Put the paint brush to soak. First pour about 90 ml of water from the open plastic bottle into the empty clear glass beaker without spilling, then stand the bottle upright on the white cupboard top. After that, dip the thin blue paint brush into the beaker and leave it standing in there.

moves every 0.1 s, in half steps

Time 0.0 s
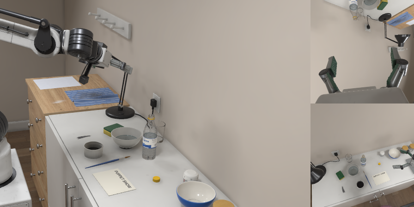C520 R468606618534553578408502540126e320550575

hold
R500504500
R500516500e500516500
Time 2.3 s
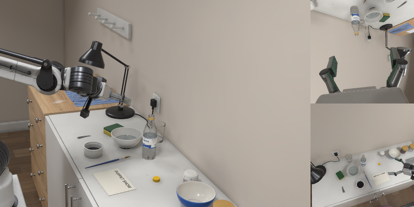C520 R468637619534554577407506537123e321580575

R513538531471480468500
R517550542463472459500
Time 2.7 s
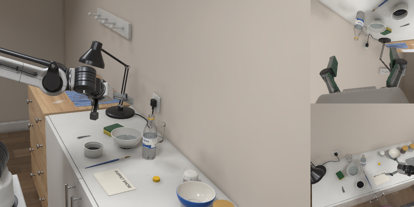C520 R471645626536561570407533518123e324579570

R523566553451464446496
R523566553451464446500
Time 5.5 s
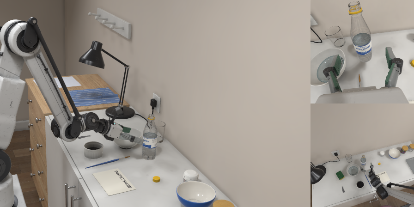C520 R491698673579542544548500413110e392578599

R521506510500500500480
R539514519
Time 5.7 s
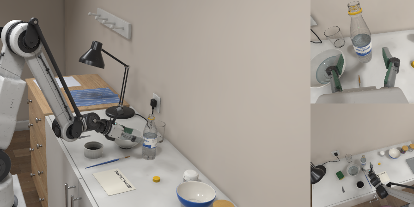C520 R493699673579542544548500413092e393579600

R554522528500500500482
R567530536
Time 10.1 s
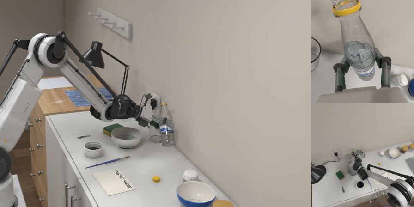C520 R529697697590542507535436432057e409593622

R500518500453500488500
R500520502450500487500
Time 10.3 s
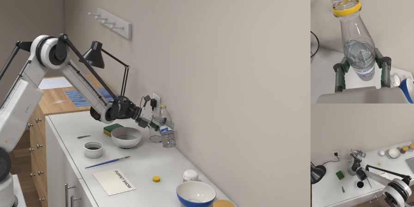C520 R529698697592540502533426442057e410596625

R500522502448500487500
R500522502448500487500
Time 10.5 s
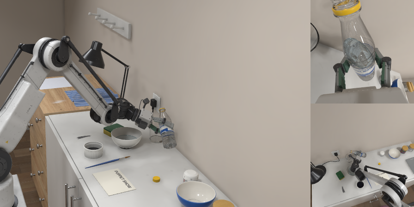C520 R529700697593536496530417453057e411598628

R500520502450500487500
R498514500450502487500
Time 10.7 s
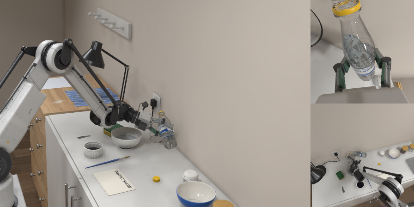C520 R529702698595531492527410466057e412602632

R500508498451502487500
R500500498455500490500
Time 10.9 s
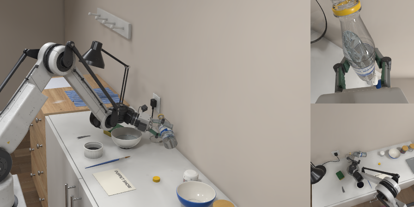C520 R529702697596526487523405478057e413604635

R500492498461500491500
R500486498467500492500
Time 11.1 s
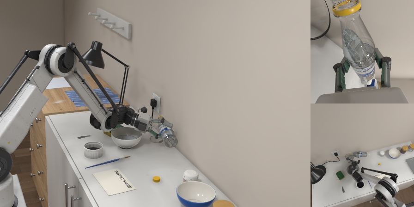C520 R529702697596523484521403489057e414606637

R500484500475500493500
R500484500481500495500
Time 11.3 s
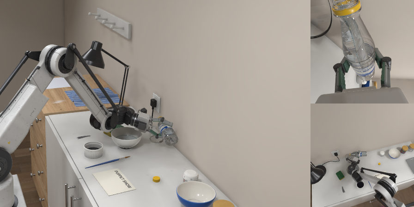C520 R529701697597520483519402496057e414607638

R500486498487500496500
hold
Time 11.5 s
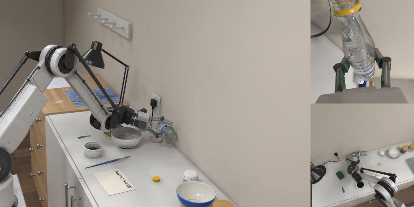C520 R529700697597518482518402499057e414607638

hold
R498498500
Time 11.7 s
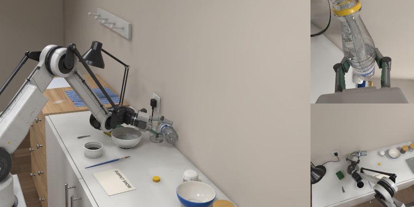C520 R529699697597518482518402500057e414607638

hold
hold
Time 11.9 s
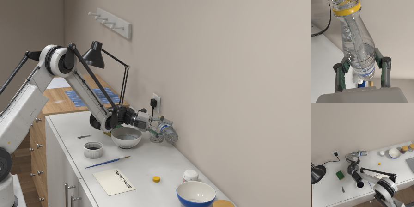C520 R529699697597518482518402500057e414607638

hold
hold
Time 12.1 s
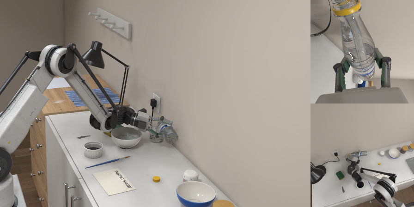C520 R529699697597518482518402500057e414607638

hold
hold
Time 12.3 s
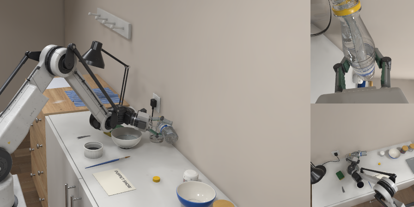C520 R529699697597518482518402500057e414607638

hold
hold
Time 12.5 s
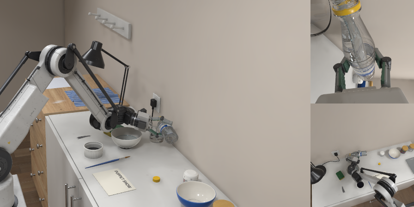C520 R529699697597518482518402500057e414607638

hold
hold
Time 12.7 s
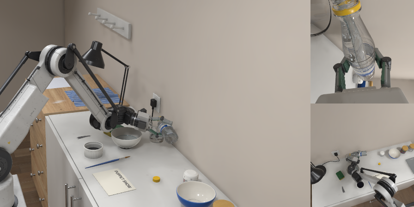C520 R529699697597518482518402500057e414607638

hold
hold
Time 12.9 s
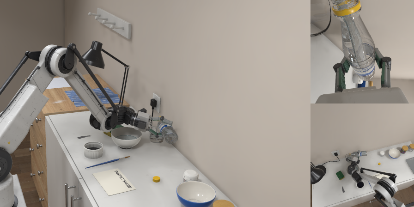C520 R529699697597518482518402500057e414607638

hold
hold
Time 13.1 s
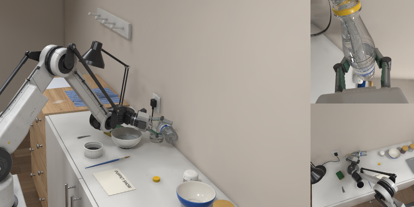C520 R529699697597518482518402500057e414607638

hold
hold
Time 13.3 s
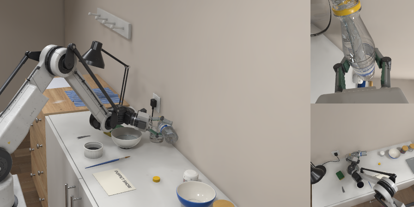C520 R529699697597518482518402500057e414607638

hold
hold
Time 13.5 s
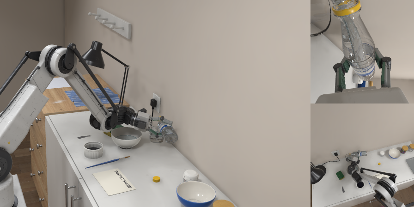C520 R529699697597518482518402500057e414607638

hold
hold
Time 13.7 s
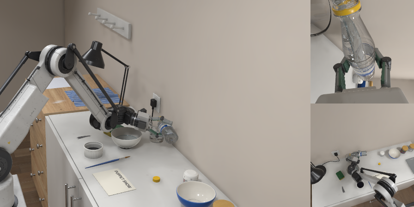C520 R529699697597518482518402500057e414607638

hold
hold
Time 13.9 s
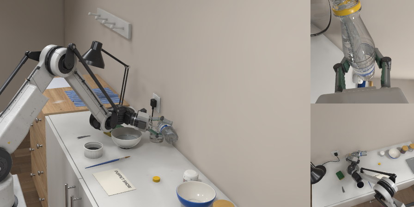C520 R529699697597518482518402500057e414607638

hold
hold
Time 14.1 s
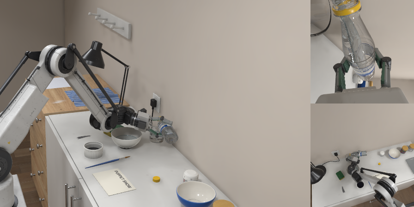C520 R529699697597518482518402500057e414607638

hold
hold
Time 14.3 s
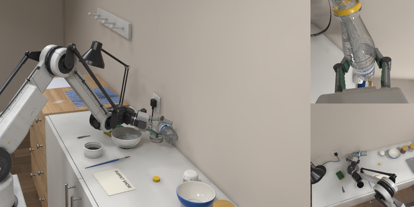C520 R529699697597518482518402500057e414607638

hold
hold
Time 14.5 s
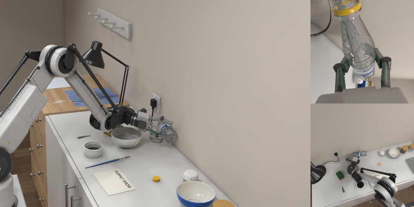C520 R529699697597518482518402500057e414607638

hold
R500500500502500500500
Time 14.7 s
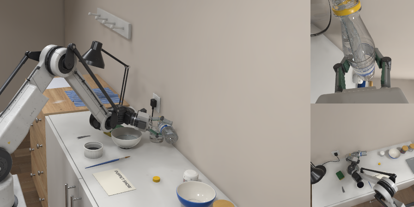C520 R529699697597518482518402500057e414607638

R500508500508500501500
R500516500515500505500
